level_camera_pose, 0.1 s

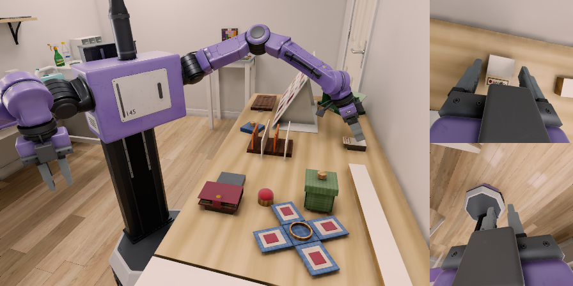R -383 350 504, 0 100 0, -85 0 -52, 26. L 500 441 866, 47 87 -15, -31 0 -95, 76. Base. Camera 1303, -2 47 88, 100 5 0
R404587376500600500415500448026 L625610466547587485469500405076 B500500500

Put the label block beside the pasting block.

R404588376 L626617466547587484467500406076
